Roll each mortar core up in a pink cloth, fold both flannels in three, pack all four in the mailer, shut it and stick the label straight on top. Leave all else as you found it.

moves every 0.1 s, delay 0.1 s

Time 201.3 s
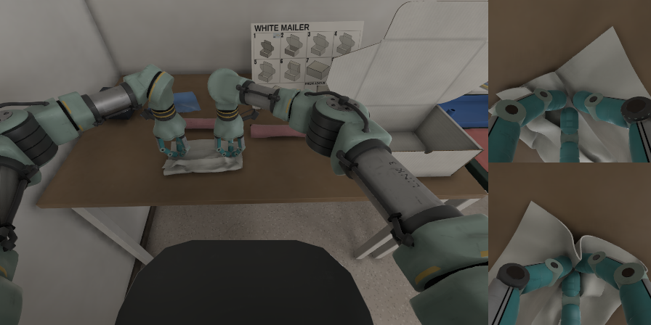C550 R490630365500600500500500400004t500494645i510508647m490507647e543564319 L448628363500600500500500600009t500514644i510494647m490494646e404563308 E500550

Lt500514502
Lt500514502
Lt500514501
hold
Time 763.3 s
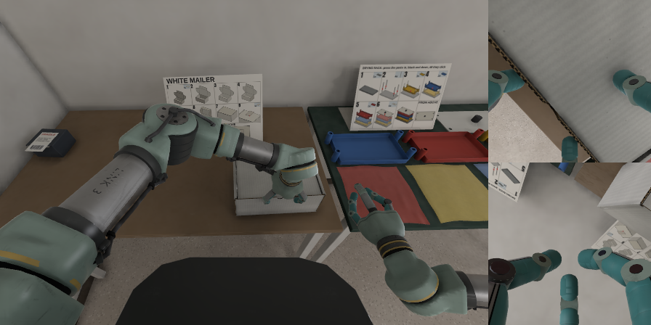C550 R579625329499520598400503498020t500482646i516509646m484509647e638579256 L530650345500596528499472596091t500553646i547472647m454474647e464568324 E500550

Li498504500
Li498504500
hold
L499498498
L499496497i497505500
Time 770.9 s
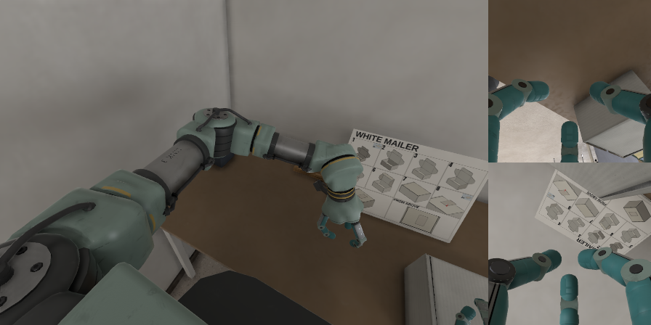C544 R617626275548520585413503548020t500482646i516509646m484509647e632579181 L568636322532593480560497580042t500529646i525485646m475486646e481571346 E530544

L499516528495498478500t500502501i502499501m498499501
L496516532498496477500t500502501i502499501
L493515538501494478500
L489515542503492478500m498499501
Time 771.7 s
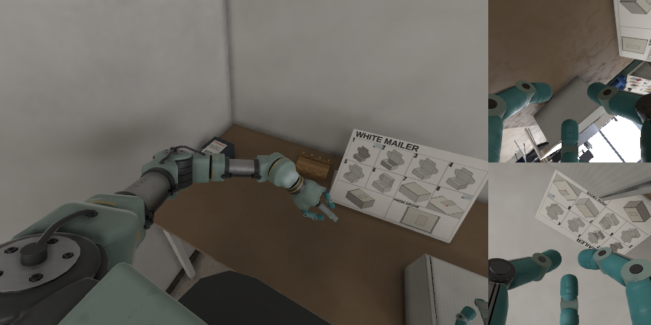C544 R617626275548520585413503548020t500482646i516509646m484509647e632579181 L566647347574565485543470585039t500528647i524486646m476486647e454595342 E530544

L468514548512487489500
L465513546513487491500
L462513544513486494500
L460512542513487495500
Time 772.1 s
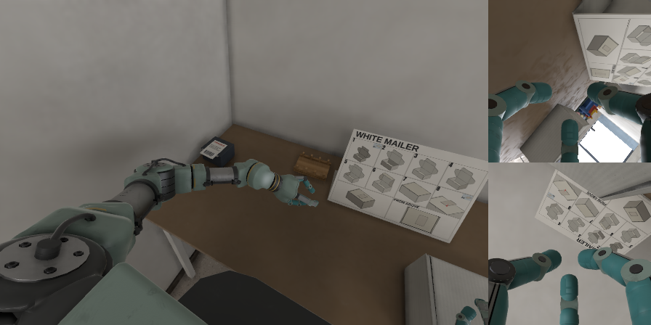C544 R617626275548520585413503548020t500482646i516509646m484509647e633579181 L555652365584555506525453585039t500528647i524486646m476486647e442601337 E530544

L458511540514487497500
L456511539514487498500
L455509536514487499500
L453509535514487501500
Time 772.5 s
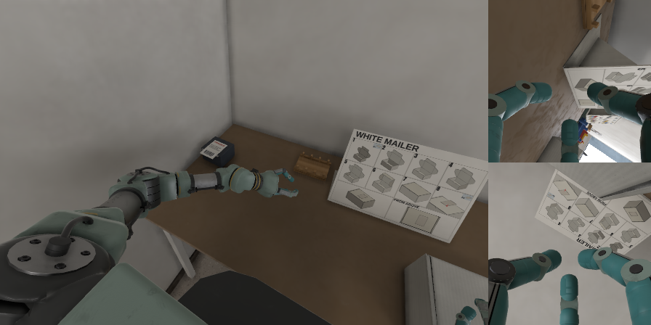C544 R618626275548520585413503548020t500482646i516509646m484509647e633579181 L541656381583548527509439579039t500528647i524486646m476486647e433605332 E530544

L452508532514488502500
L450508531514488503500
L449507529514488504500
L448507528514488505500
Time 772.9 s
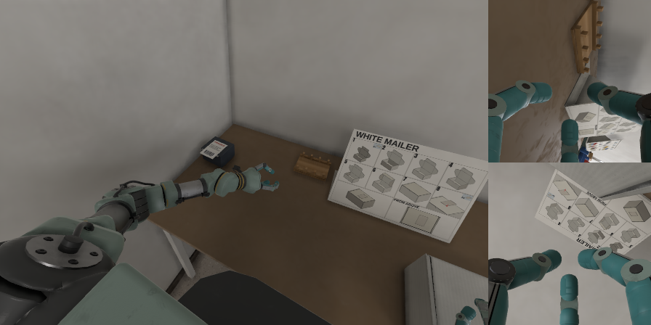C544 R618626275548520585413503548020t500482646i516509646m484509647e633579181 L524659393577543547500427568039t500528647i524486646m476486647e426611325 E530544

L447505526513488506500
L446504524513488506500
L445503522513488507500
L444503520513488508500e498521472
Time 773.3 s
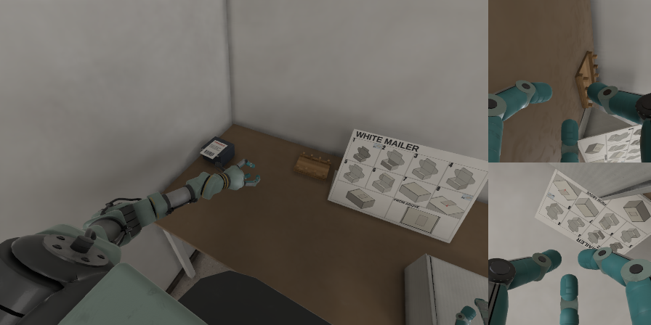C544 R618626275548520585413503548020t500482646i516509646m484509647e633579182 L505662404566539564497416555039t500528647i524486646m476486647e421617316 E530544

L443501519513488509500e501521472
L443500516513489510500e503519473
L442498515513489511500e503516476
L442498513512489511500e504514478
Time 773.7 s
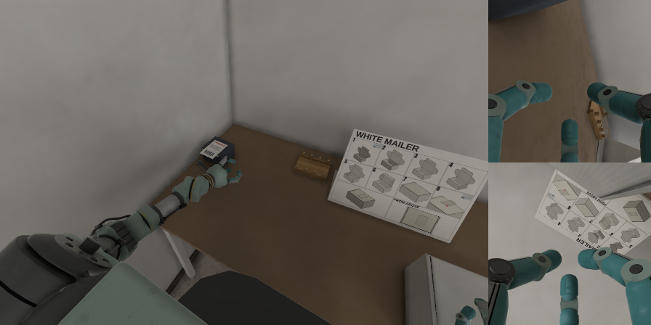C544 R618626275548520585413503548020t500482646i516509646m484509647e633579182 L485662411553534578499409541039t500528647i524486646m476486647e420623306 E530544

L442497511512489511500e504513481
L443495510512489512500
L451495507510491511500
L462495505507493508500
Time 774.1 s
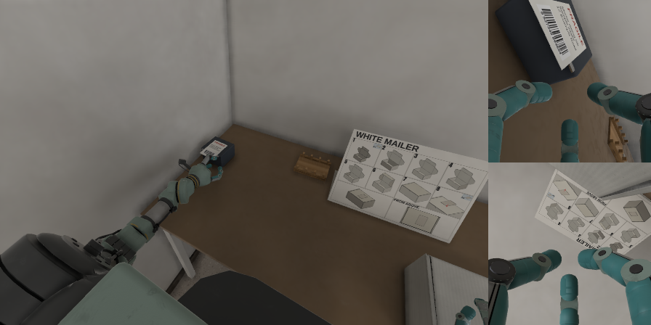C544 R618626275548520585413503548020t500482646i516509646m484509647e633579182 L465662416538529588508404527039t500528647i524486646m476486647e420628299 E530544

L478496502504496505500
hold
R500499499
L500499499
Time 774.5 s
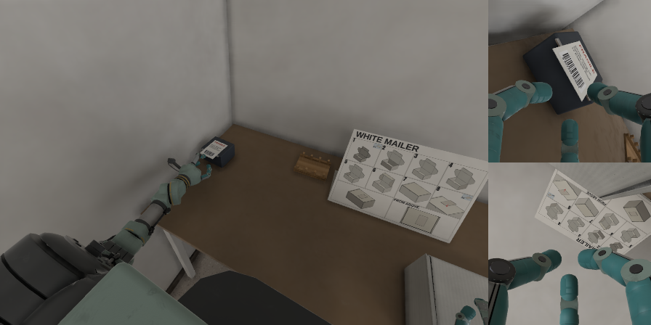C544 R618626275548520585413503548020t500482646i516509646m484509647e633579182 L454660418530525592514404522039t500528647i524486646m476486647e420628297 E530544

hold
L500499500501500499500t500497500i498501500m503501500
L502502506503500498500t500496499i496502499m505503499
L503505513505499497500t500498500i498501500m502501500
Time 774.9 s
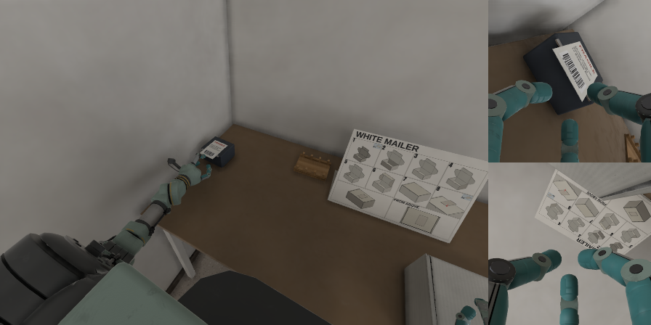C544 R618626275548520585413503548020t500482646i516509646m484509647e633579182 L455661418530525592514403522039t500527647i524486646m476486647e420629297 E530544

L504508517506499496500t500496499i496503499m505503498
L504508517507499496500t500500501i500500501m499500501
L502504512505500497500m499499501
hold
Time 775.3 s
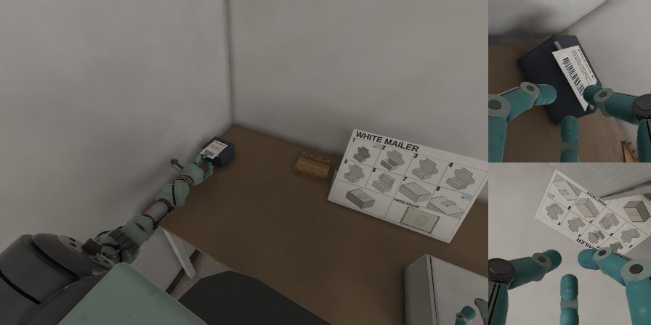C544 R618626275548520585413503548020t500482646i516509646m484509647e633579182 L456663423530518594510402515030t500523646i520488646m480489646e422625305 E530544

Lt500501500
hold
hold
L499499499
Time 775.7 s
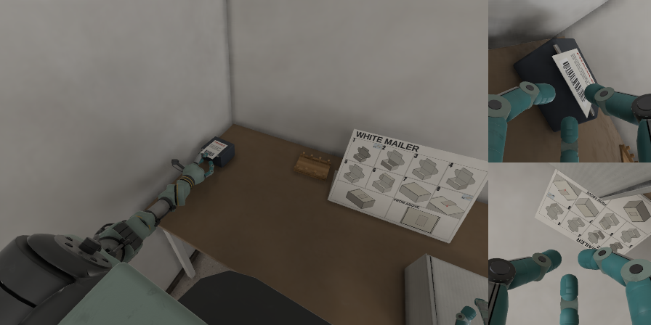C544 R618626275548520585413503548020t500482646i516509646m484509647e633579181 L456664424530515594508401513033t500525647i521488647m479488647e423624307 E530544

hold
Le498497503
Le496495505
Le494492507
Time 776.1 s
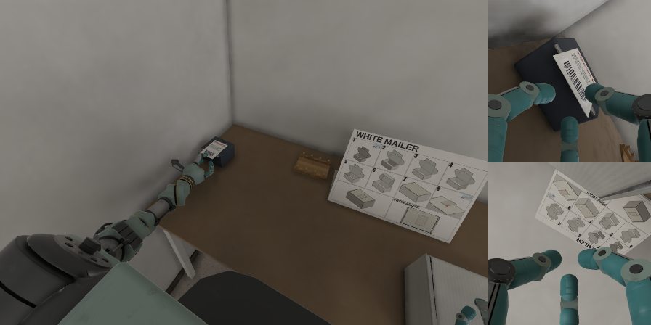C544 R618626275548520585413503548020t500482646i516509646m484509647e633579182 L456664424530515594509401513034t500525647i521488647m479487647e423624307 E530544

L500498499e493491508
Le493490510
Le493489511
Le493488511
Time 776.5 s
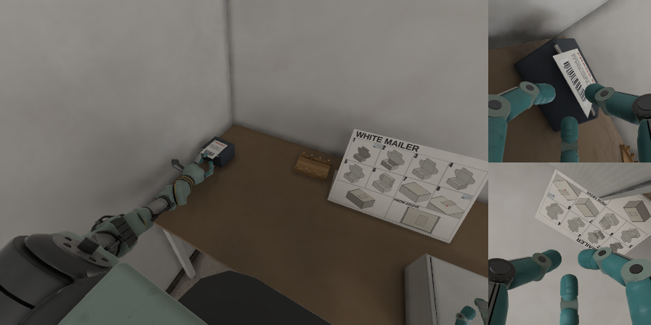C544 R618626275548520585413503548020t500482646i516509646m484509647e633579182 L456664425530515594509401513034t500525647i521488647m479487647e420621310 E530544

Le493487512
Le494486513
Le495485514
Le496485514
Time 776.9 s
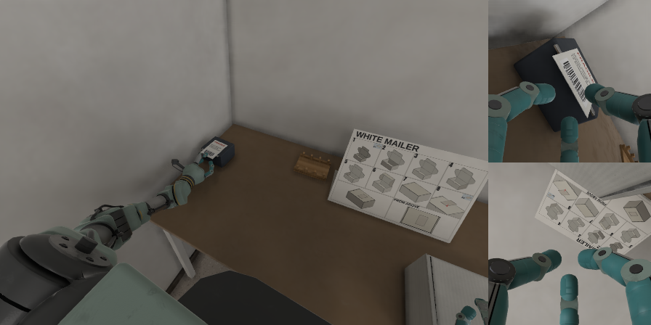C544 R618626275548520585413503548020t500482646i516509646m484509647e633579182 L456664424530515594509401513034t500525647i521488647m479487647e417617313 E530544

Le497485515
Le499485515
L500498499e500485515
Le502485515
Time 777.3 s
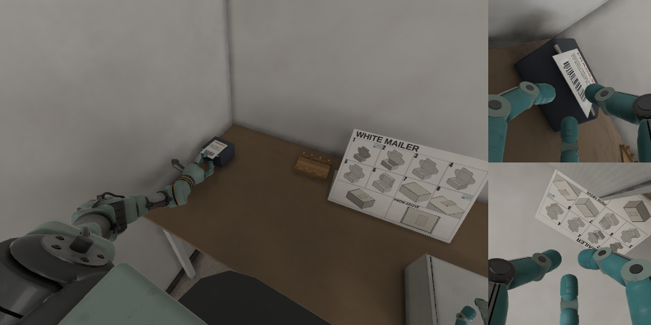C544 R618626275548520585413503548020t500482646i516509646m484509647e633579182 L456664424530515594509401513034t500525647i521488647m479487647e416611318 E530544

Le502486515
Le504486515
Le505487515
Le506487514
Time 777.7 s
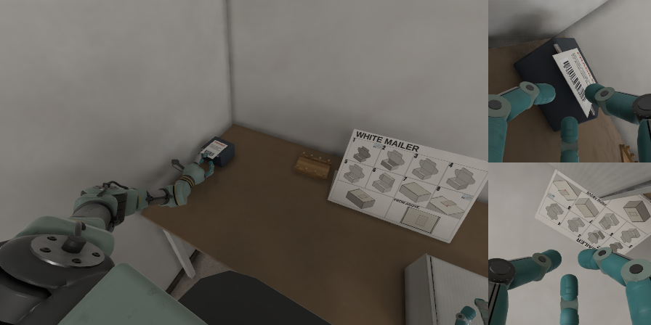C544 R618626275548520585413503548020t500482646i516509646m484509647e633579182 L456664424530515594509401513034t500525647i521488647m479487647e416606323 E530544

Le507487514
Le508488514
Le509488514
Le510489514
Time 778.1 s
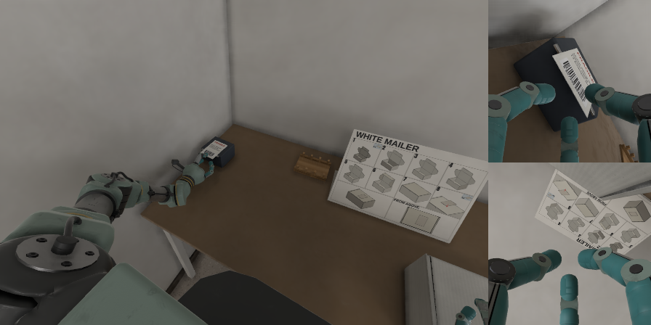C544 R618626275548520585413503548020t500482646i516509646m484509647e633579182 L456664424530515594509401513034t500525647i521488647m479487647e417601328 E530544

Le511489513
hold
hold
hold
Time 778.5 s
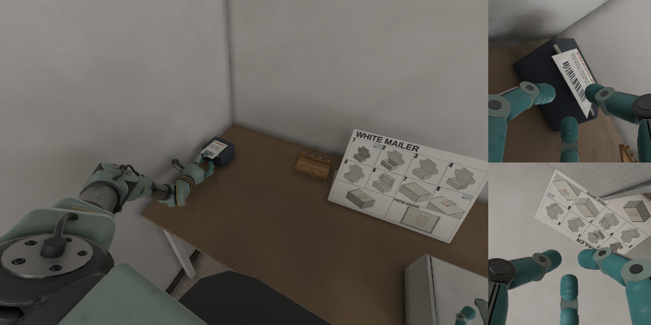C544 R618626275548520585413503548020t500482646i516509646m484509647e633579181 L456664424530515594509401513034t500525647i521488647m479487647e420597332 E530544

hold
L502498505
L504498512e516503506
L507498517
L507498517
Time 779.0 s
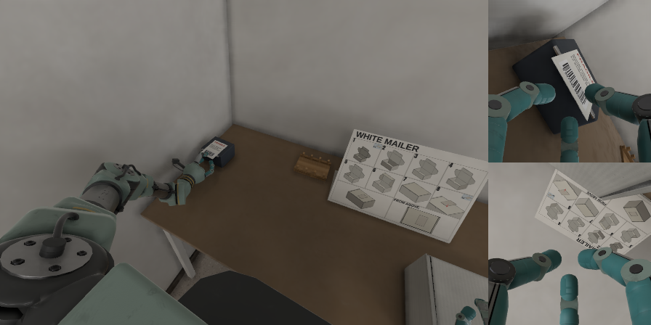C544 R618626275548520585413503548020t500482646i516509646m484509647e633579182 L457664426530515594509401513034t500525647i521488647m479487647e422598333 E530544

L505498512
hold
hold
hold
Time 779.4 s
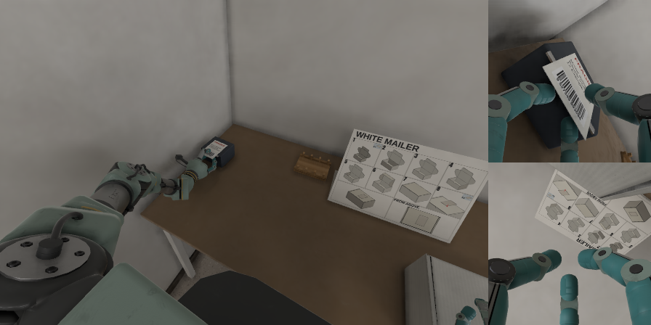C544 R618626275548520585413503548020t500482646i516509646m484509647e633579181 L459663431531515594509401513034t500525647i521488647m479487647e427599334 E530544

hold
hold
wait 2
L501499498
hold
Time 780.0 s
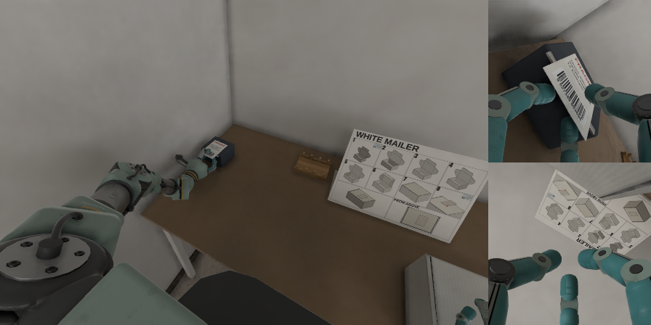C544 R618626275548520585413503548020t500482646i516509646m484509647e633579181 L459663431530515594509401513034t500525647i521488647m479487647e427599334 E530544

hold
hold
L500498500t500495500i496502500m504503500
Lt500494500i495503500m505503500
L500497501t500494500m505503500
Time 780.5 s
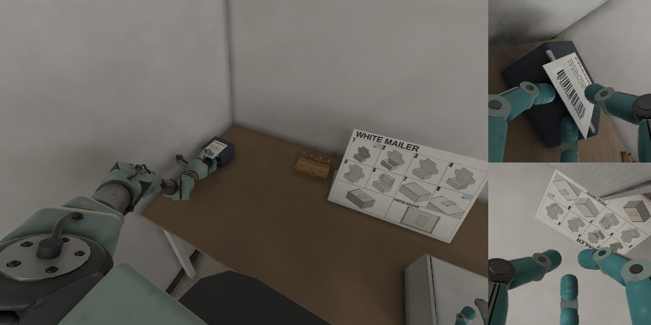C544 R618626275548520585413503548020t500482646i516509646m484509647e633579181 L459664431530515594509401513032t500524647i521488647m479488647e428599334 E530544

Lt500494500i495503500m505503500
L500498499t500494500i495503500m505503500
Lt500494500i495503500m505503500
Lt500494500i495503500m505503500
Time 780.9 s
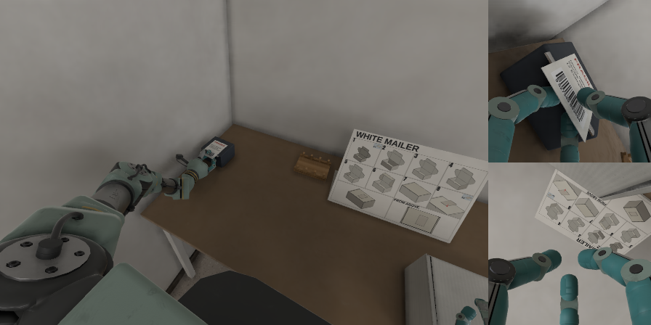C544 R618626275548520585413503548020t500482646i516509646m484509647e633579181 L459663432530515594509401513017t500516647i515492647m486492647e428599334 E530544

Lt500494500i495503500m505503500
L500498499t500494500i495503500m506503500
Lt500499499i495503499m506503499
Lt500500499i494503499m505503499
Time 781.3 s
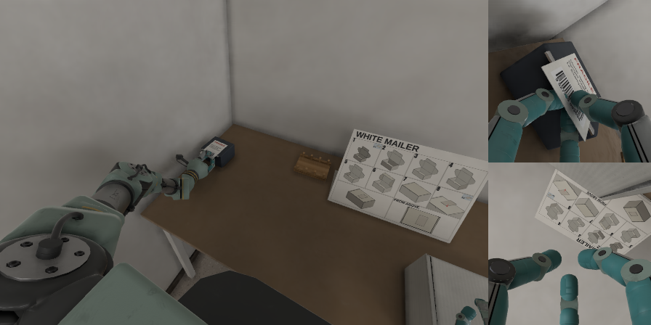C544 R618626275548520585413503548020t500482646i516509646m484509647e633579181 L459663432530515594509401513004t500510648i509495647m491495647e428599334 E530544

Lt500494497i494504496m505504496
Lt500489495i489506493m510506493
Lt500486493i486508490m513508490
hold
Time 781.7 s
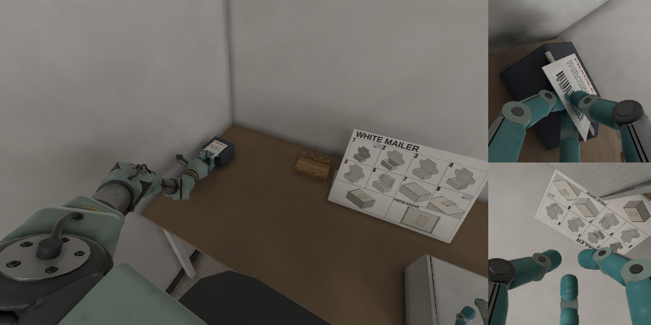C544 R618626275548520585413503548020t500482646i516509646m484509647e633579181 L459663432530515594509401513000t500509647i507496647m495496646e428599334 E530544

Lt500488494
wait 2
L500497498
L500496498499500501500
L500494499498500501500
L500492499497500502500
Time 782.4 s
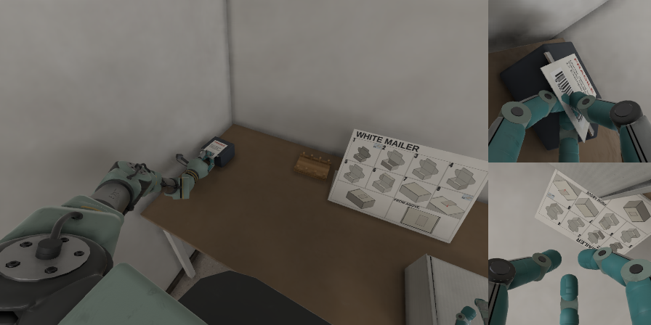C544 R618626275548520585413503548020t500482646i516509646m484509647e633579181 L459663432530516594509401514000t500508647i506495646m495496646e428598334 E530544

L501490499497500502500
L501488499497500502500
L501488499497500502500
L501487499497500502500
